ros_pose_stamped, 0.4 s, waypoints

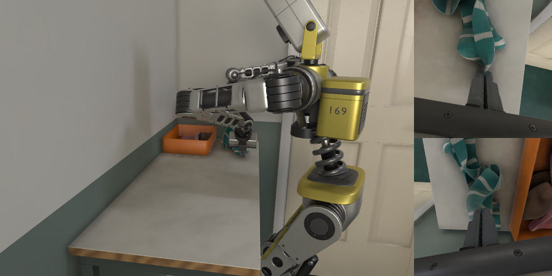R 455 -294 935, 0 0 -100, 78 62 0, 2. L 330 -171 817, 23 -53 -82, -92 -40 1, 2. Base. Camera -201 969 1227, 51 -82 -26, -85 -53 2
right_pose: {position: {x: 0.4549, y: -0.2937, z: 0.9345}, orientation: {x: -0.434, y: -0.901, z: 0.001, w: 0.002}}
right_gripper: {position: 0.0019}
left_pose: {position: {x: 0.3303, y: -0.1708, z: 0.8170}, orientation: {x: 0.799, y: -0.521, z: 0.249, w: 0.166}}
left_gripper: {position: 0.0021}
base: {forward: 0.0000, left: 0.0000, turn_left: 0.000}

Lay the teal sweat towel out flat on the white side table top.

right_pose: {position: {x: 0.4549, y: -0.2937, z: 0.9347}, orientation: {x: -0.431, y: -0.902, z: 0.000, w: 0.002}}
right_gripper: {position: 0.0036}
left_pose: {position: {x: 0.3264, y: -0.1542, z: 0.8372}, orientation: {x: 0.799, y: -0.522, z: 0.249, w: 0.164}}
left_gripper: {position: 0.0000}
base: {forward: 0.0001, left: 0.0000, turn_left: 0.000}
